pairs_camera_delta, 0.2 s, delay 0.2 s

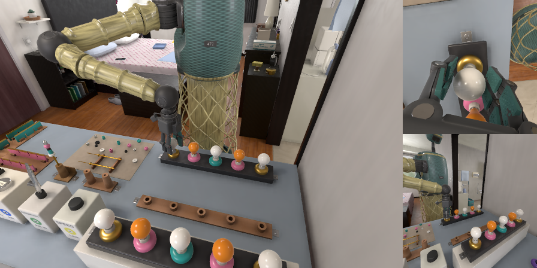R -123 49 883, 1 80 60, 61 -48 63, 54. Camera 656, -1 -79 -61

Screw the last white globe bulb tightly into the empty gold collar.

position x=+0 y=-1 z=+0 rotation rx=+0.1 ry=+18.2 rz=+13.9 grip=-17
